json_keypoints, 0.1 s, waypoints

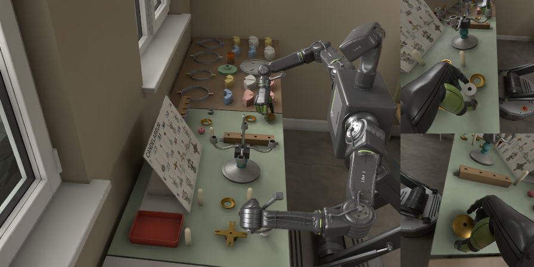R 328 -372 21, -32 12 -94, 34 94 0, 46, tips 15 5 125, 15 88 126, 6 43 74, -10 40 66, -22 39 60. L 349 387 78, -47 -28 -84, -50 87 -1, 24, tips 15 -20 125, 15 -74 125, 6 -43 75, -10 -41 66, -21 -39 60. Base. Camera 418 1376 1106, 12 -81 -57, -99 -14 -2
{"right": {"points": [365.9, -386.4, 133.7, 316.6, -403.2, 20.7, 339.2, -341.2, 20.9], "thumb": [14.7, 4.8, 124.7], "index": [15.0, 87.9, 125.6], "middle": [6.5, 43.5, 73.8], "ring": [-9.9, 40.3, 65.9], "little": [-21.5, 38.8, 59.7]}, "left": {"points": [404.8, 420.4, 178.4, 337.8, 406.2, 77.5, 359.6, 368.3, 77.8], "thumb": [15.2, -19.9, 124.6], "index": [15.3, -73.7, 125.0], "middle": [6.2, -43.4, 74.5], "ring": [-9.8, -40.6, 66.5], "little": [-21.4, -39.2, 60.0]}, "base": [0.0, 0.0, 0.000]}

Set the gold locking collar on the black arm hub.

{"right": {"points": [367.1, -385.8, 131.8, 318.6, -398.6, 19.2, 338.0, -345.6, 19.0], "thumb": [14.7, 10.7, 124.7], "index": [15.0, 79.6, 125.6], "middle": [5.7, 43.4, 73.2], "ring": [-10.0, 40.2, 65.8], "little": [-21.3, 38.9, 59.8]}, "left": {"points": [404.8, 419.9, 178.5, 337.7, 405.5, 77.6, 359.5, 367.8, 77.9], "thumb": [15.4, -19.1, 123.8], "middle": [6.4, -43.4, 74.3], "ring": [-9.9, -40.6, 66.7], "little": [-20.6, -39.3, 59.4]}, "base": [-0.7, 0.3, 0.000]}
